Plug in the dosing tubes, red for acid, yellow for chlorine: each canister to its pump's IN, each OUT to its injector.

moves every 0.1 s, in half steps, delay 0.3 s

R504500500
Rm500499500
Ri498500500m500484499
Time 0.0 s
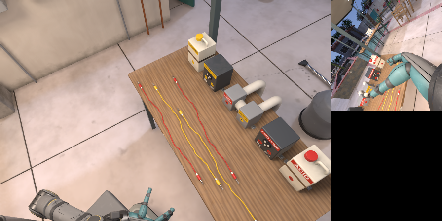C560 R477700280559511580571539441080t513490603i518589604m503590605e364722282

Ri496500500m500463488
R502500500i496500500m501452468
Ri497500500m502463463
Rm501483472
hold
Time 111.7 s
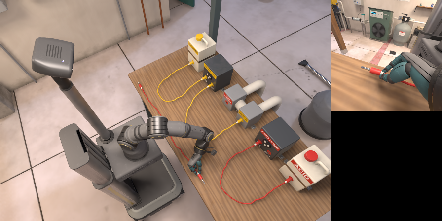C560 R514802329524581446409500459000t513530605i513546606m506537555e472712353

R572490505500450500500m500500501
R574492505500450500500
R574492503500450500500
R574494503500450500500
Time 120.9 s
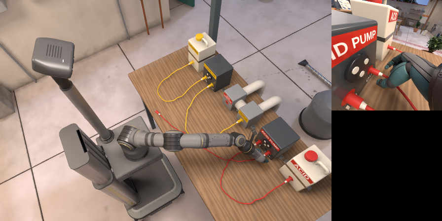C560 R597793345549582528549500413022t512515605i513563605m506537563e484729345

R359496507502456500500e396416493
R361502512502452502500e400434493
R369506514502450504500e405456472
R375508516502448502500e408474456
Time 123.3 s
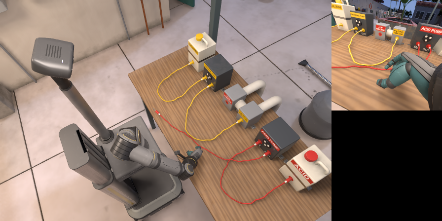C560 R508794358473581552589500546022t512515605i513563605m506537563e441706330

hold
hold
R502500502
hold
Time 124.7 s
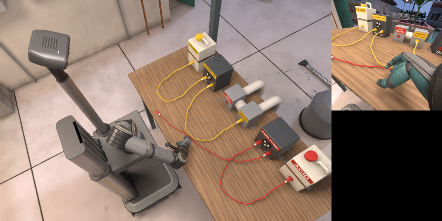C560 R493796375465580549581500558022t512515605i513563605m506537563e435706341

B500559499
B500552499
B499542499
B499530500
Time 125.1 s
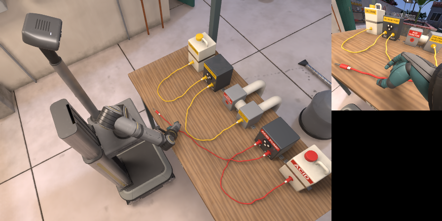C560 R480796398465580549582500558022t512515605i513563605m506537563e422706364

B500516500
hold
hold
hold
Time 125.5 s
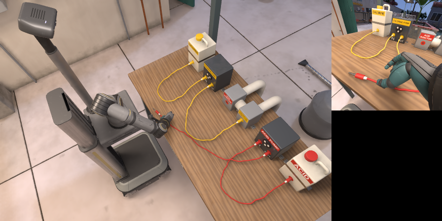C560 R472796413466580549582500558022t512515605i513563605m506537563e413706380

hold
hold
R489514512
R479526521
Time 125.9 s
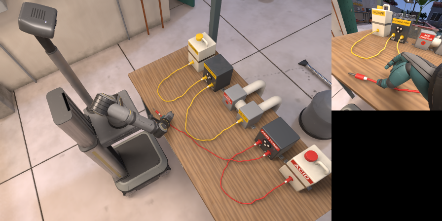C560 R472796412466580549582500558022t512515605i513563605m506537563e413706381

R473534527
R475532525498498500500
R483522517
R492512510
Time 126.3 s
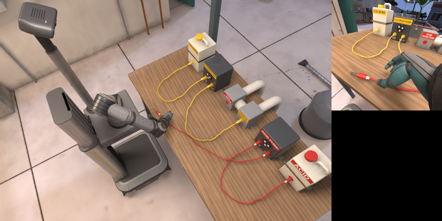C560 R470799414466580549582500558022t512515605i513563605m506537563e412707381

hold
hold
hold
hold
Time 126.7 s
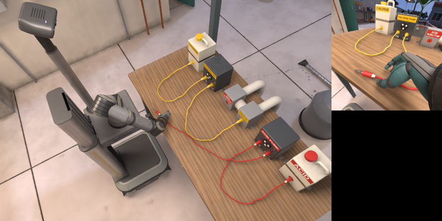C560 R467802417465581548581500558022t512515605i513563605m506537563e412707380

hold
R489512514500504498500t500505500i500495500
R477522525500506498500
R473532529t500505500
R477534525t500505500i500496500
R487526515500502500500t500504500i500496500
R494514510t500504500i500496500
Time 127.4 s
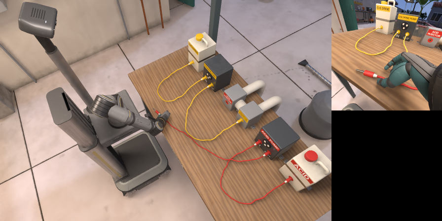C560 R465804419466581548582500557018t512518605i513560605m506537563e412707379

Rt500504500i500496500
Rt499504500i500496500
Rt499504500i500495500
Rt498505500i500495500
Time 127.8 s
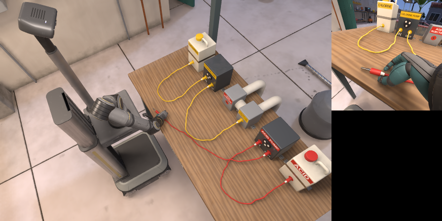C560 R462808422467581549583500556011t514523605i513556605m506537563e412709377

Rt499506500i501494500
Rt499506500i501494500
Rt499507499i501493499
Rt498503499i500497499
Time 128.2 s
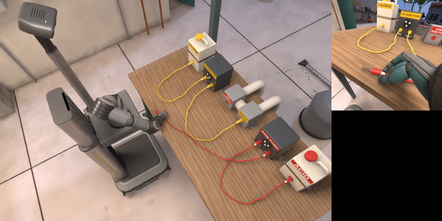C560 R462808422468581549583499556006t514526605i513553606m506537563e412709377

Rt499509497i501492497m500500499
Rt499514495i502487495m500500497
R502504502t500518493i503485493
Ri503485493m500500497
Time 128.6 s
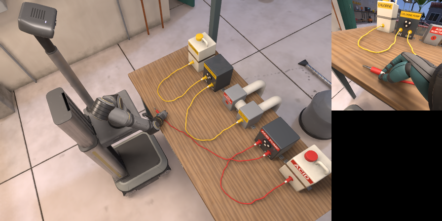C560 R462808422467581549583500556001t515529605i514548606m506537563e412709377

R504488502500502500500t499515494i501486494m500500497
R508458500500504500500t499514495i498488495
R520438499500514500500t500511496i497490496m500500497
R538434494500526500500t501507498i501494498
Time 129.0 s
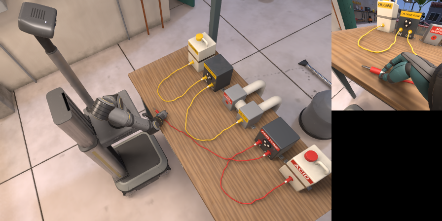C560 R462808422467581549583500556000t515531605i518546605m506537560e412709377

R552448492500538500500t501508498i501493498m500500497
R562468491500544500500t502509497i501492497
R566482491500548500500t502510497i501490497m500500498
R568490493502548500500t502511496i502489496m500500498
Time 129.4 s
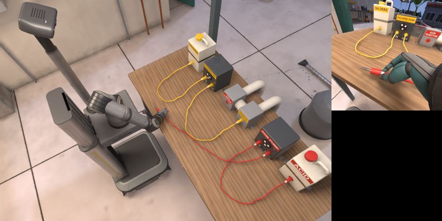C560 R465801422471581551586500550000t512531604i514547605m506537557e409704385

R568494493500550498500i501491497m500501498
R568494493500550498500i502489496
R568494491500550500500t501512496e497510478
R568494491500548500500t502512496e498518464
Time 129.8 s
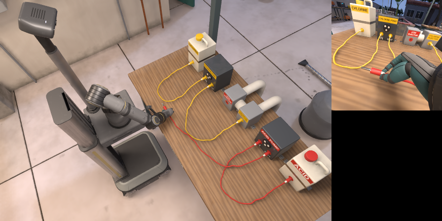C560 R476796420484581557596500527000t512530605i514547605m506537554e407701389

R568494491500548498500e498526452
R560494493500544500500e506522462
R554498495500542502500e524500505
R556500497502542504500e545476564
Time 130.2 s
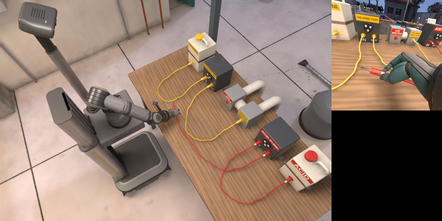C560 R487795419501581559600500499000t512530604i515546605m506538553e407702387

R562498493500546502500t501509497i500493497e557464603
R570490491498550498500t501506498i500495498m500499501e555468613
R568486491498548496500t501507498i500494498m500499502e546478596
R554490493498540498500t501508498i501493498e534488578
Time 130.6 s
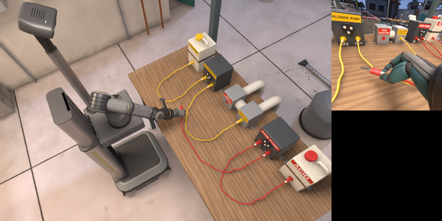C560 R497795418514581557597501475000t512530604i515546605m506538553e411704385

R540492494500530498500t501509497i501491497m499500500e525494561
R530496495500524500500t502510497m500501499e520496553
R524500497500520500500t502512496i502489496e519498555
R524498497498518500500t501508498i501493498e519498563
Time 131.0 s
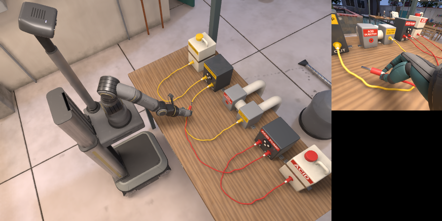C560 R508794417528581552588500452000t512530604i514547605m506537554e419700401

R526496499500518500500t501506498i501495498m500500501e519502569
R528496499500520500500m500499502e519504575
R530494497500520500500e516510581
R532492498498522500500t501507498i501493498e516512581
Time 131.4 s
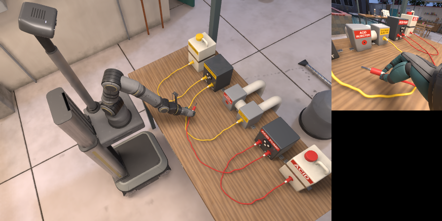C560 R513794416534581548581501441000t512530604i514547605m506538553e423699409

R534490496498522498500t501506499i501494499e514516581
R544490496498530498500e520526591
R556492495498538498500e525540603
R570494499498544498500t501507498i501494498e533554608
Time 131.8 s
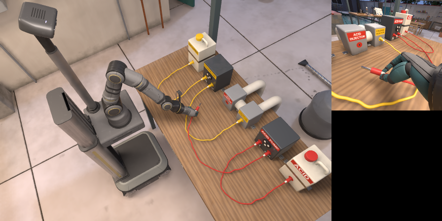C560 R517794416539581544574502433000t512530604i514547605m506537555e426700422

R580496504498546498500t501508498i501493498m500500501
R594506512498544498500t501509497i501492497
R603518521498542500500t501510497i501491497m500500499
R597528527500530500500t501511496i501489496e569574531
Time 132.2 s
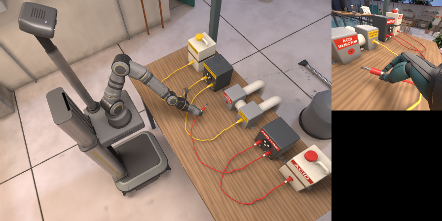C560 R526793415547581536560501420000t512530605i514547606m506537555e430706436

R579530528500518500500t502512496m500500498e558558509
R549522518t502513495i502488495m500501498e538536500
R526512511t502513496e520518499
R510504504t502510497i502491497e508506500
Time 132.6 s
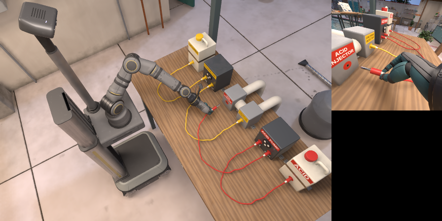C560 R542795417554581523540500408000t512530605i513547606m506537555e439718447

Rt501507498i501494498e502502500
Rm500499501
Rm500499502
hold
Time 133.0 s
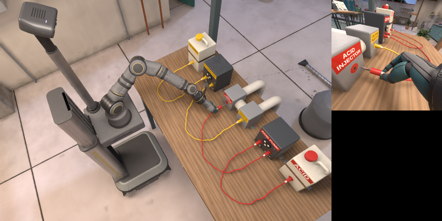C560 R548798420555581522537500407000t512531605i513547606m506538553e444722447

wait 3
R500500498
R498500498500502500500
hold
R500500498
hold
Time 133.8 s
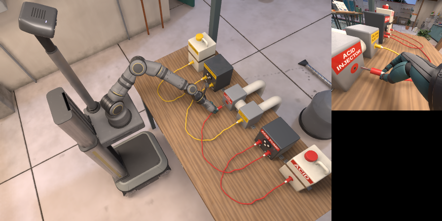C560 R548798420555581522537500407000t512530605i513547606m506537555e444722447

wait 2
R502500504
R502500510
R503500514e500498498
R505500514e502498496
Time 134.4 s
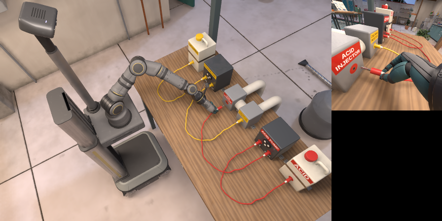C560 R548798420555581521536500407000t512530605i513547606m506537555e444722447

R509498512e504498492
R512498511e506502492
R514498511e508502490
R514500509
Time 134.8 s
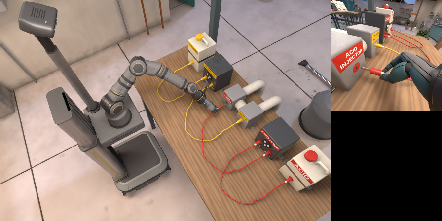C560 R548798421555581521536500407000t512530605i513547606m506537555e444722447

R512498507500502502500
R510496506498502506500
R510494508498502508500e509498480
R510494508498504506500e511498478
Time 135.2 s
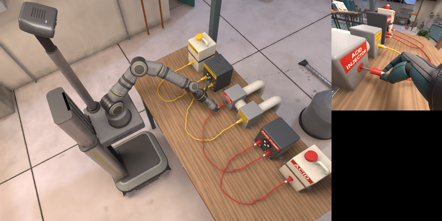C560 R551798423555581521536500407000t512530605i513547606m506537555e446723445

R512496509498502504500
R512498509
R514500509
R513502513t502508498i501492497m500500501
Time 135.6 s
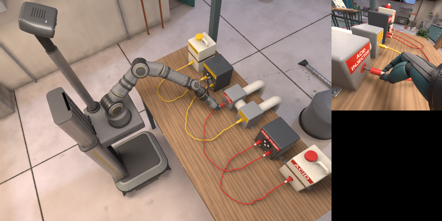C560 R552797425552583519534500406000t512530605i513547606m506537555e448723442

R512502511t503509498i502490497m499500500e508504492
Rt504510497i502489496m500500499
Rt504510497i502487496m500500498
Rt504511496i502486495
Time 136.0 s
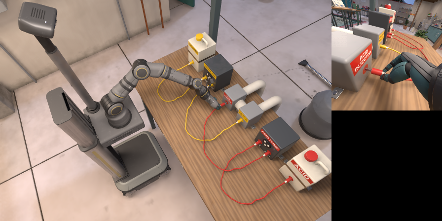C560 R553797425552584518534500406000t510532604i513548606m506537556e449724442

Rm500501498
Rt504511496
hold
hold
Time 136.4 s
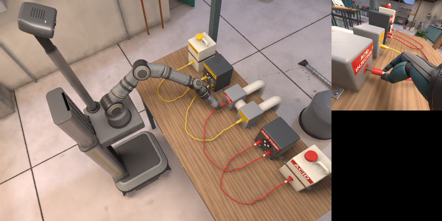C560 R553797425552584518534500406000t509533604i513548606m506537554e449723441

R508500508
R508500510
Re504502492
R508502508
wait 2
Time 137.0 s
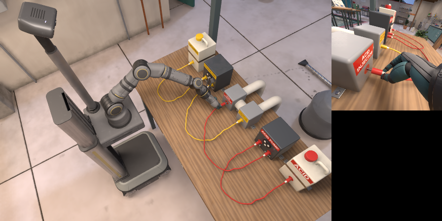C560 R554797426552583518534500406000t510532604i513548606m506538553e449723441

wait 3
R506502506t504517494i504480492
R508502508t505521491i505476489
R511502513
R513502515t505521491
R517502519
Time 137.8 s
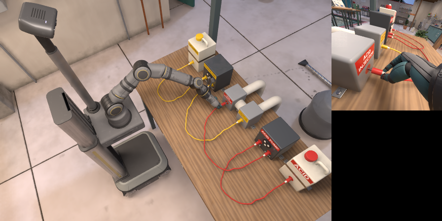C560 R554797426552583518534500406000t510532604i513548606m506538553e450724440

R519502521
R521502523
R525502525
R527502527
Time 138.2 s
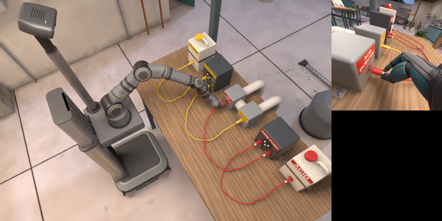C560 R555797427552584518533499406000t509533604i513548606m506538553e450724440

R529502527
R519502519
hold
R509502512e504498490
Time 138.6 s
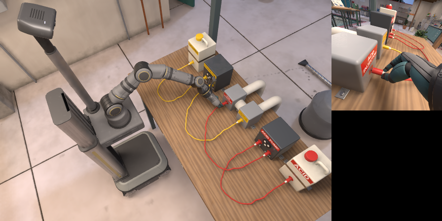C560 R557797428552584517533499406000t510534604i513549606m506538553e451726440

R506502504
R500502498
R496502494
R496502494
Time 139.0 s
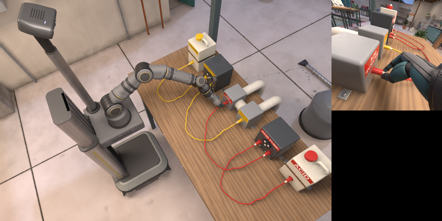C560 R557797428552584517533499405000t509534604i513549606m506538553e452727439

hold
Rt504518493i504478491
Rt503512496i503485494
Rt503514495i503483493
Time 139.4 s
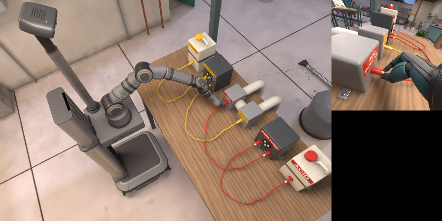C560 R557797428552583519534500406000t511533604i513548606m506538553e451725438

Rt503517493i503481492
Rt503520492i503479491
Rt503522491i504477490
Rt503517493i503482492m500499501
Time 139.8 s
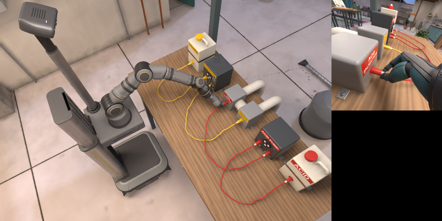C560 R557797427552583519534500406000t512532605i513547606m506538553e451724438

Rt501497500i500502500m500499504
Rt501474501i498525500m500498507
Rt500467500i498533499m500500506
Rt500468499i498531498m500500505
Rt500483498i499516498m500500504
Rt500494499i499505499
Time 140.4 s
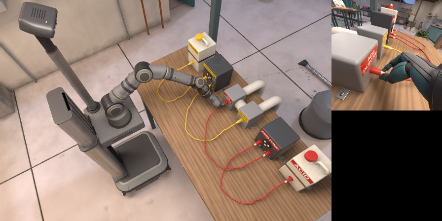C560 R556798427552583519534500406005t512527605i514552607m506537556e451724438

hold
hold
hold
R492488496
